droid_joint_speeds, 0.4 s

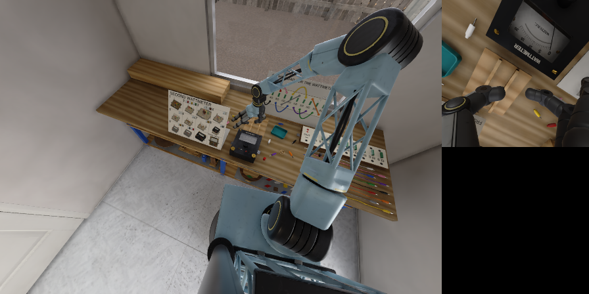R joints 14 49 35 107 -41 39 -64, 684 135 853, -1 1 -100, -32 95 2, 36, tips 0 -31 157, 30 125 157, 0 29 161, -30 125 157. Torso joints 528. Base. Camera 5 216 1662, 48 10 -87, 20 -98 0

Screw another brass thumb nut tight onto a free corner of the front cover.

[-0.32, 0.16, -0.17, -0.40, 0.22, 0.10, 0.60, 0.77, 0.000, 0.000, 0.000, 0.000, 0.000, 0.000, 0.000, 0.000, 0.000, 0.000, 0.000, 0.000, 0.000, 0.000, 0.000, 0.000]
